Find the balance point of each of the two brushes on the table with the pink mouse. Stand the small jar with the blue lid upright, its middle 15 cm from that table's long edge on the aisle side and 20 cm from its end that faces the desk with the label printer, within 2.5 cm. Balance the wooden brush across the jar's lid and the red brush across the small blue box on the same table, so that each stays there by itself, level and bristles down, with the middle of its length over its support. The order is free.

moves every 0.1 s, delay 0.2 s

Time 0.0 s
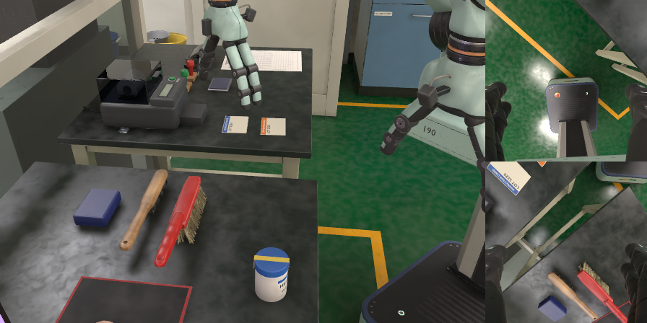C533 R488606488500600500561500421152t500408677i515590678m485590678e562507529 L573600395500600500439500579152t500592677i515409678m485409678e655497397

hold
R502501494t500504500i500497500m500497500
R504502485t500507500i500493500m500493500
R506503473500499500500t500509500i500490500m500490500
R508505463500498500500t500510500i500490500m500490500
R510506454500498500500t500509499i500490499m500490499
R511506449500498500500t500507499i500490499m500490499
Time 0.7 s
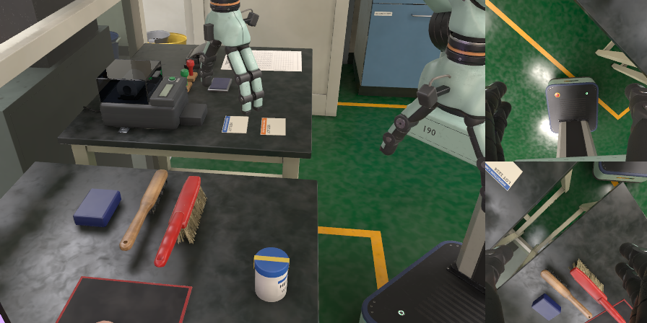C533 R490607480500600500562500421141t500417677i515581679m485581679e561507527 L573600396500600500439500579152t500592677i515409678m485409678e655497397

R512507446500497500500t500506500i500490500m500490500
R512507446500497500500t500506500i500490500m500490500
R513507446500497500500t500507500i500489500m500489500
R512507446499497501500t500508500i500489500m500489500
R512507446499497501500t500508500i500489500m500489500
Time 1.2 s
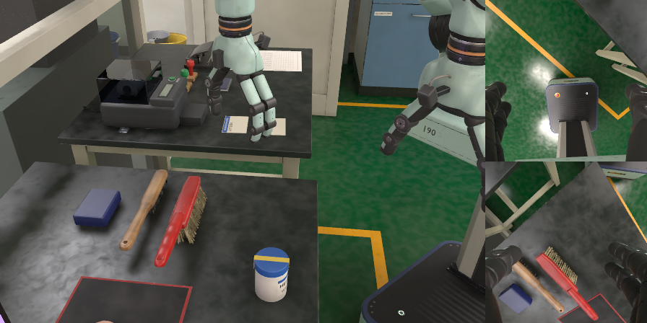C533 R496610453501600501565500424113t500429677i515564678m485564678e556511513 L573600395500600500439500579152t500592677i515409678m485409678e655497397

R512507446500497500500t500508500i500489500m500489500
R512507446500497500500t500509500i500495500m500495500
R512508446499497500500t500509500i500495500m500495500
R512508447499497500500t500509500
R512509447499497501500t500498500i500498500m500498500
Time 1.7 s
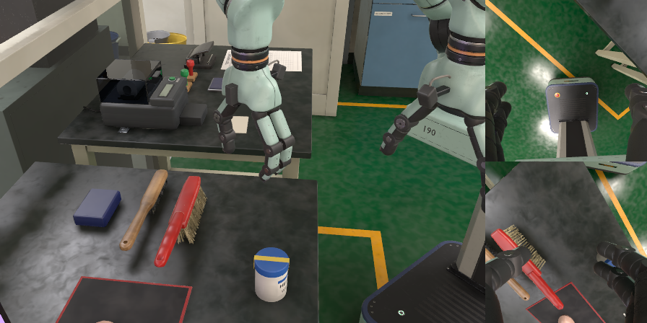C533 R502614424500600501569500428086t500442677i515550678m485550678e553519494 L573600395500600500439500579152t500592677i515409678m485409678e655497397

R512512448500497501500t500506500i500492500m500492500
R511515451t500502500i500499500m500499500
R509519459499498500500t500505500
R507523468499498500500
R504524480
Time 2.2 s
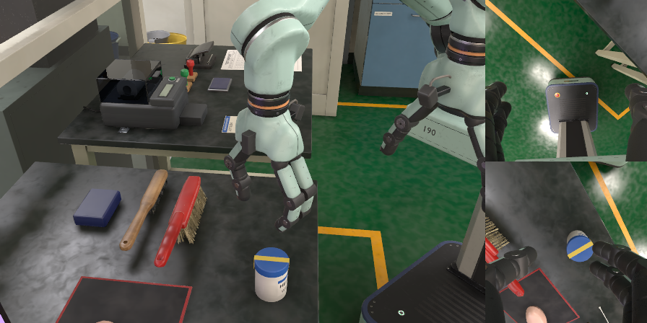C533 R508621397500600501572500431074t500449677i515545678m485545678e554531473 L573600395500600500439500579152t500592677i515409678m485409678e655497397

R502523491499499501500
R500517498
hold
R500501500
hold
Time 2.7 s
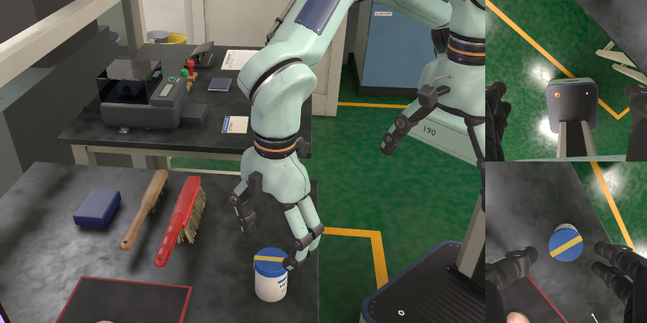C533 R510632390500600500574500432074t500450677i515547678m485547678e553540464 L573600396500600500439500579152t500592677i515409678m485409678e655497397

hold
R500507501t500502500i500499500m500499500
R500515501i500498500m500498500
R501522501t500506500i500495500m500495500
R500524501t500501500i500499500m500499500
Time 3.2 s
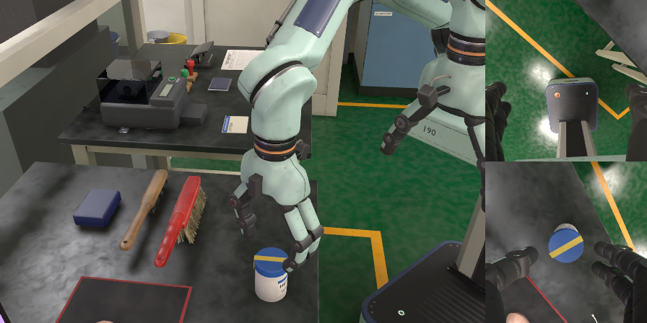C533 R510634390500600500574500432072t500452677i515546678m485546678e553541464 L573600395500600500439500579152t500592677i515409678m485409678e655497397

R500523501
R500520501t500502500i500498500m500498500
R500516501t500505500i500495500m500495500e494509501
R500511501
R500506500i500498500m500498500
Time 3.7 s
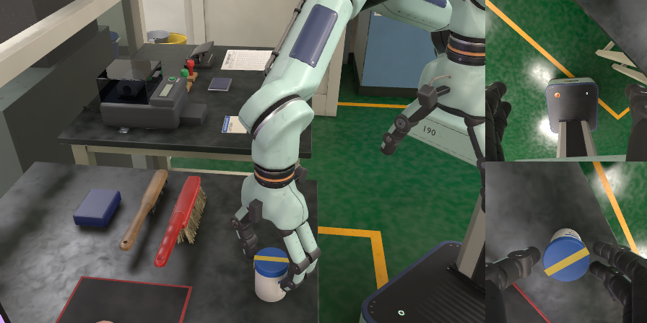C533 R510645391500600500574500432066t500455677i515544678m485544678e551545464 L573600395500600500439500579152t500592677i515409678m485409678e655497397

R500502500t500509498i500493499m500493499
Rt500502500i500499500m500499500
Rt500507499i500495499m500495499
Rt500497501i500501501m500501501
Rt500502500i500497500m500497500
